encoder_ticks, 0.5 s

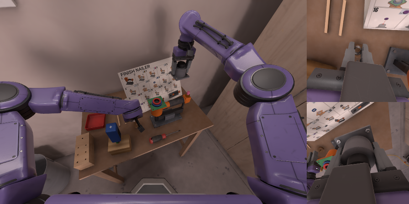R joints 115 10 66 40 -18 -121 57, 643 -145 291, 0 0 -100, 20 -98 0, 65. L joints 112 33 58 118 50 83 -94, 476 120 71, 35 14 -93, 38 -92 0, 17. Torso joints 710. Base. Head 0 49. Camera 128 -1 623, 66 0 -76, 0 -100 0
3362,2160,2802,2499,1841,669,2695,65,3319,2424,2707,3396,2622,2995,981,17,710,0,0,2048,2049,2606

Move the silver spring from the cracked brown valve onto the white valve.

3363,2159,2803,2497,1843,667,2696,55,3363,2571,2660,3305,2663,2979,829,0,709,0,0,2048,2048,2606
